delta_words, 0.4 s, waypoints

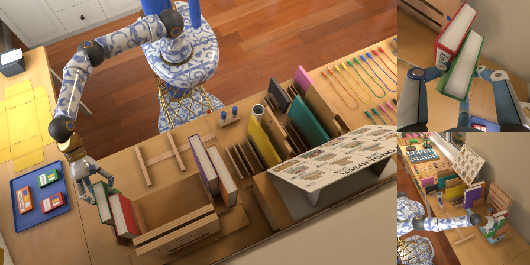R -399 854 176, 31 64 -70, -91 -2 -42, 30, tips 0 -35 146, 13 10 143, -14 10 143. Base. Camera 1129, -8 90 42, 100 9 0

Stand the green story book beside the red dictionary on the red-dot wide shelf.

R down 4 tipaway 0 close 15t500528488i502483496m499484496 B500500500
